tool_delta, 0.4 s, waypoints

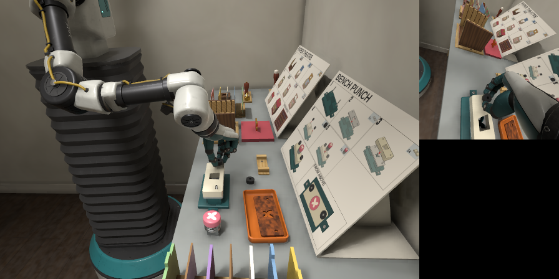R -1 389 606, -1 100 0, 61 0 79, 15, tips 15 32 124, 24 62 126, 6 62 125, -10 42 57, -22 42 51. Base. Camera 460, -3 47 88, 100 7 0

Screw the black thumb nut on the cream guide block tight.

R501499498499499585485t501513496i498491497m500494498r500501499l500500500 B500500500
